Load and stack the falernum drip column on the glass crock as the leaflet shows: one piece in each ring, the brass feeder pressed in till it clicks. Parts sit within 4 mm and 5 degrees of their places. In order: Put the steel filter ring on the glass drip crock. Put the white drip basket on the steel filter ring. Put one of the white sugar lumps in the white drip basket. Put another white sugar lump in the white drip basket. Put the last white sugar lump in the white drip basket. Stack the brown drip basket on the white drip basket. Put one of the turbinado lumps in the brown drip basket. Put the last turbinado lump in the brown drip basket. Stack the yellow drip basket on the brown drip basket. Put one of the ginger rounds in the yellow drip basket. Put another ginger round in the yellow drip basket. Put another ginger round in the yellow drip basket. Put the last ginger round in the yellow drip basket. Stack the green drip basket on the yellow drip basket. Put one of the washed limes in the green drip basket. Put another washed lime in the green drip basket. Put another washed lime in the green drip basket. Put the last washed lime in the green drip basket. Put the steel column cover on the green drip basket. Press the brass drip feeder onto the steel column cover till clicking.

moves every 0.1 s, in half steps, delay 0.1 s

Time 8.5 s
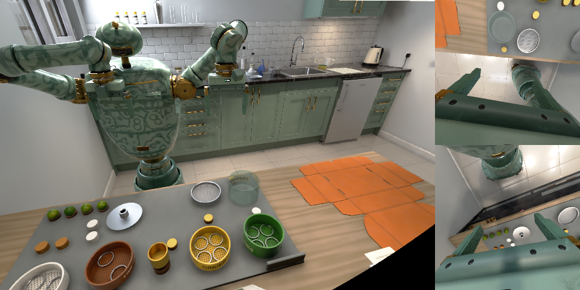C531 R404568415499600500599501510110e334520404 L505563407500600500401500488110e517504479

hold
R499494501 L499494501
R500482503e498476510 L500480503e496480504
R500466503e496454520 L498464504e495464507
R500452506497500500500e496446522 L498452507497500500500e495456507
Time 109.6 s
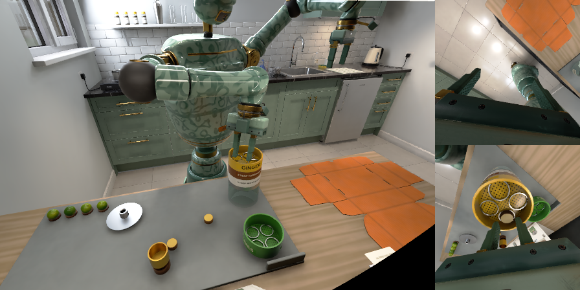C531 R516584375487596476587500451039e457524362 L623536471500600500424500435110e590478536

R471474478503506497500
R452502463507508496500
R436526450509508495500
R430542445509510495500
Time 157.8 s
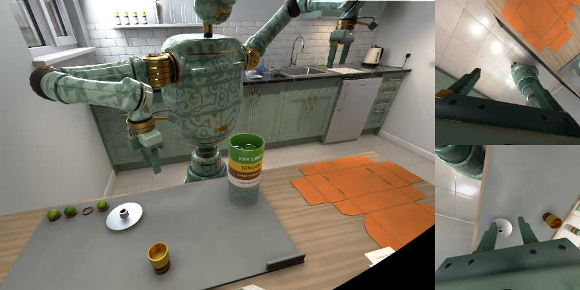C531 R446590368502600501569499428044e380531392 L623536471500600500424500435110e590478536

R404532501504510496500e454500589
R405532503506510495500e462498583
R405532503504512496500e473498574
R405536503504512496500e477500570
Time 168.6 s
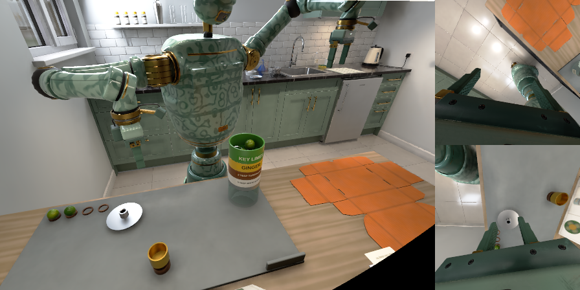C531 R438583367500600500547500412044e375532401 L623536471500600500424500435110e590478536

R390524495497520508500
R388524497497520508500
R388524497498520507500e481500571
R388524497498522507500e486506565
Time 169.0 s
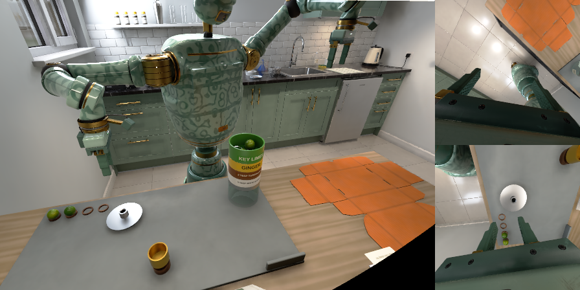C531 R414589366494600498534500406044e367531419 L623536471500600500424500435110e590478536

R388526494497522508500e491498552
R394528491497520508500e494496538
R401542490500520508500e498508521
R410558490500520508500e500518508
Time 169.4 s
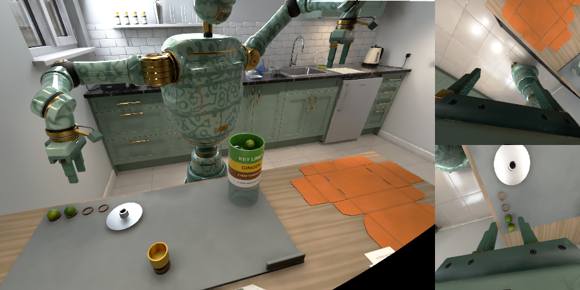C531 R390594365490599498518500402044e365532431 L623536471500600500424500435110e590478536

R430576491498520507500e501528499
R454588494498516507500e503536489
R475578496498510507500e505536485
R490556498498506504500
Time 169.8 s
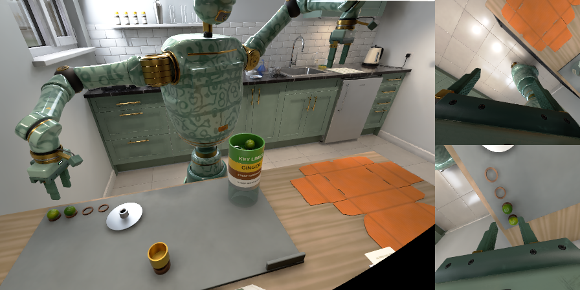C531 R374611364485599500504500400044e365538431 L623536471500600500424500435110e590478536

R499530499499504501500
hold
hold
hold
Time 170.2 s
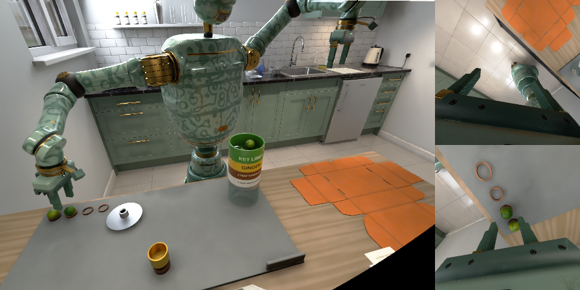C531 R373619363483599500501500400044e366541429 L623536471500600500424500435110e590478536

hold
R501516501
R503532500
R501540499
R501540499500500500497e505520493
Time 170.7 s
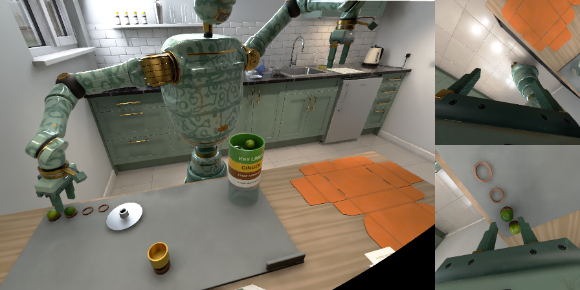C531 R374622363483599500501500400044e366542429 L623536471500600500424500435110e590478536

R500532500500500500496e505520493
R501522501e503512494
R501512501500500500497e501506499
hold
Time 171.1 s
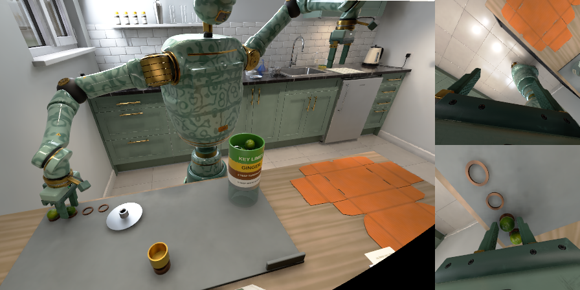C531 R374630363483599500501500400040e367546427 L623536471500600500424500435110e590478536

R500498500500500500497
hold
R500498500500500500497
hold
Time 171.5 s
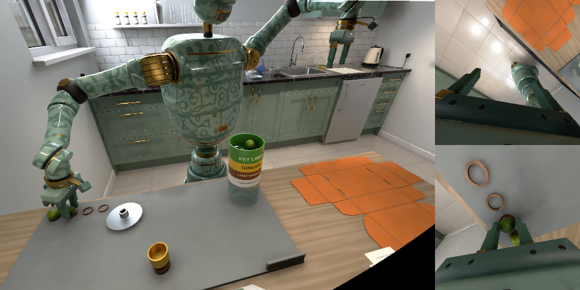C531 R374630363483599500501500400034e367546427 L623536471500600500424500435110e590478536

R500500500500500500497
hold
hold
hold
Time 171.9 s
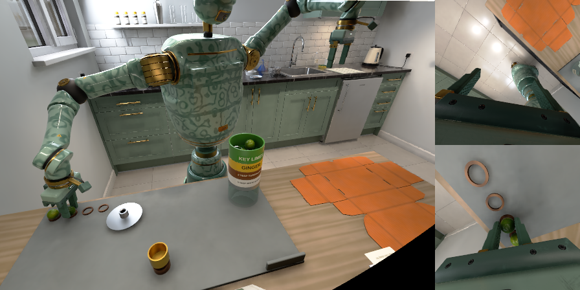C531 R374630363483598500501500400030e367546427 L623536471500600500424500435110e590478536

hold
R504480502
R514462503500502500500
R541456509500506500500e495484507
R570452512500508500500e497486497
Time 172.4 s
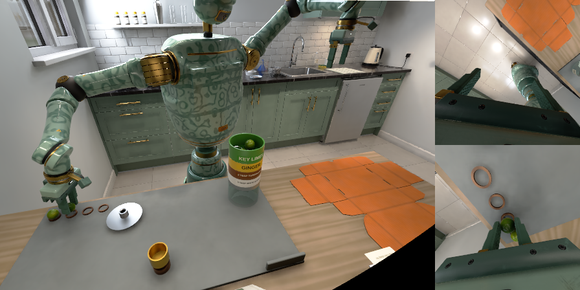C531 R377625364483598500499500400030e367544427 L623536471500600500424500435110e590478536

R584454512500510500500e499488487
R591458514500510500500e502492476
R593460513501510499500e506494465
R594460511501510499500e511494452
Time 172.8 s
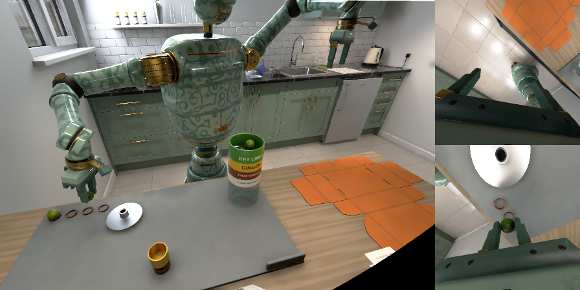C531 R396615367482598501492499400030e367541425 L623536471500600501424500435110e590478536

R597460511501510499496e514498447
R596460510501510499509e518500440
R596458510500510500500
R594460508500510500497
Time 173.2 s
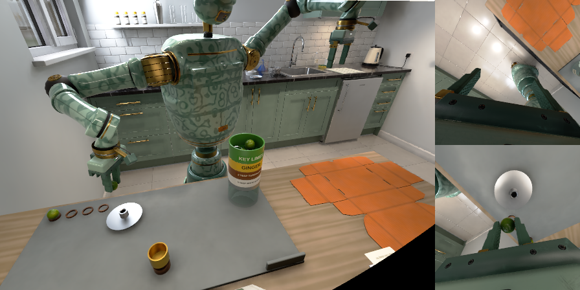C531 R417606369483598502484500401030e370540413 L623536471500600501424500435110e590478536

R596460510501510499509
R597460511501510499500
R597460511500510497500
R596460513500510497500
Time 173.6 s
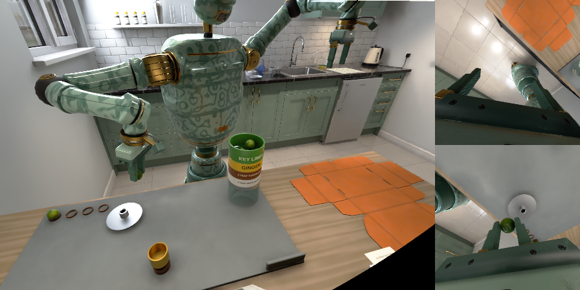C531 R438597371482598504477499403030e378537395 L623536471500600501424501435110e590478536

R596460515501508499500
R597460520501508499500
R597460520501510499500e585452436 Le501500499
R595460521500510497500e590450444
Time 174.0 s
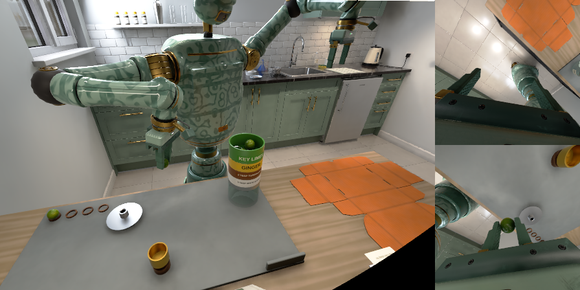C531 R459588374483598505470499405030e394529378 L623536471500600501424501435110e590478536

R597458523500510497500
R595458524501510499500
R594458522501510499500
R595458521502510496500
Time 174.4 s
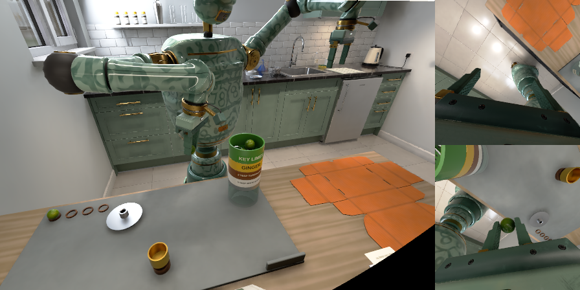C531 R479579379483598506463499407030e415519367 L623536471500600501424501435110e590478536

R595458521502510496500
R594460520501510499500
R594464517501510499500
R590472515500510497500
